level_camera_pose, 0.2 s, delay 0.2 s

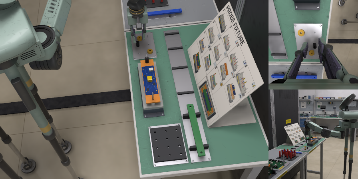R -40 1021 1043, 0 100 -1, -100 0 -9, 28. Camera 1918, -5 81 59, 100 6 0
R490755511500600499400500491028

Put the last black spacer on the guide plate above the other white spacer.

R488764518500600500400500491028
